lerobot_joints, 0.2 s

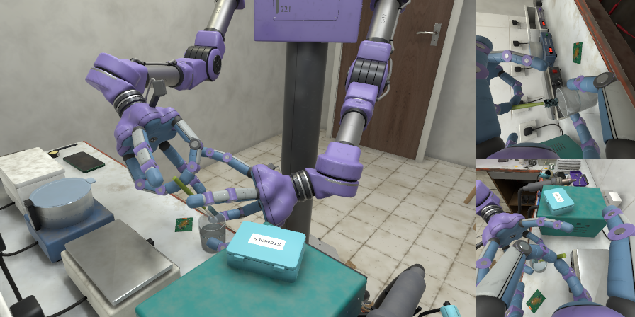R joints 43 2 57 76 -93 94, 804 -95 931, 33 70 -63, 48 -70 -53, 1, tips 0 -10 163, 121 0 174, 0 10 163, -121 0 174. L joints 36 -7 43 89 -71 -28, 759 -67 842, 36 -88 -31, -74 -6 -67, 164, tips 0 43 176, 140 0 160, 0 -140 160, -54 -1 180. Camera 1251 175 1231, -85 -31 -43, -33 94 -2
{"right_j1.pos": 42.8, "right_j2.pos": 2.2, "right_j3.pos": 56.7, "right_j4.pos": 76.0, "right_j5.pos": -93.3, "right_j6.pos": 94.0, "right_grip.pos": 0, "right_thumb_x.pos": 0.0, "right_thumb_y.pos": -10.1, "right_thumb_z.pos": 163.1, "right_index_x.pos": 121.1, "right_index_y.pos": 0.0, "right_index_z.pos": 174.4, "right_middle_x.pos": -0.4, "right_middle_y.pos": 10.4, "right_middle_z.pos": 163.2, "right_ring_x.pos": -121.2, "right_ring_y.pos": 0.3, "right_ring_z.pos": 174.2, "left_j1.pos": 35.6, "left_j2.pos": -7.5, "left_j3.pos": 42.8, "left_j4.pos": 89.0, "left_j5.pos": -71.0, "left_j6.pos": -28.4, "left_grip.pos": 84, "left_thumb_x.pos": 0.0, "left_thumb_y.pos": 43.1, "left_thumb_z.pos": 175.7, "left_index_x.pos": 140.3, "left_index_y.pos": 0.0, "left_index_z.pos": 160.4, "left_middle_x.pos": 0.0, "left_middle_y.pos": -140.2, "left_middle_z.pos": 160.4, "left_ring_x.pos": -53.9, "left_ring_y.pos": -1.2, "left_ring_z.pos": 179.7}

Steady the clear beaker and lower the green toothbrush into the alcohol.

{"right_j1.pos": 41.3, "right_j2.pos": 1.9, "right_j3.pos": 55.8, "right_j4.pos": 75.3, "right_j5.pos": -91.0, "right_j6.pos": 91.4, "right_grip.pos": 0, "right_thumb_x.pos": 0.0, "right_thumb_y.pos": -6.9, "right_thumb_z.pos": 160.9, "right_index_x.pos": 121.8, "right_index_y.pos": 0.0, "right_index_z.pos": 174.5, "right_middle_x.pos": -1.3, "right_middle_y.pos": 4.6, "right_middle_z.pos": 159.2, "right_ring_x.pos": -121.8, "right_ring_y.pos": 0.3, "right_ring_z.pos": 173.8, "left_j1.pos": 35.6, "left_j2.pos": -7.5, "left_j3.pos": 42.6, "left_j4.pos": 89.1, "left_j5.pos": -71.0, "left_j6.pos": -28.5, "left_grip.pos": 76, "left_thumb_x.pos": 0.0, "left_thumb_y.pos": 39.8, "left_thumb_z.pos": 174.7, "left_index_x.pos": 140.2, "left_index_y.pos": 0.0, "left_index_z.pos": 160.5, "left_middle_x.pos": 0.0, "left_middle_y.pos": -140.1, "left_middle_z.pos": 160.6, "left_ring_x.pos": -47.9, "left_ring_y.pos": 3.3, "left_ring_z.pos": 178.6}
